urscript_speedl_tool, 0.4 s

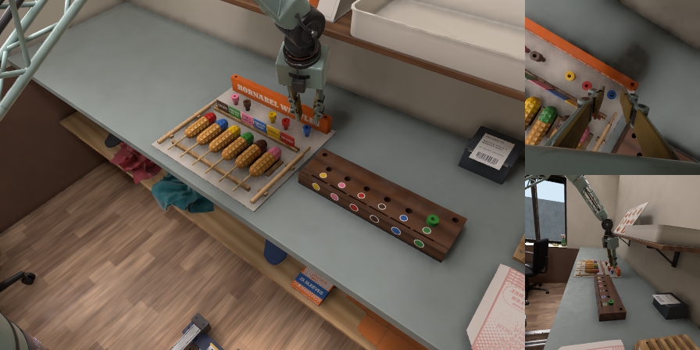R 83 749 921, 9 96 25, 95 -1 -31, 40. Camera 1622, -5 74 67, 100 7 0

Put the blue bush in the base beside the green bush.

speedl(in_tool([-0.001, -0.001, 0.009, 0.00, 0.00, 0.00]), a=5)
rq_move(197)
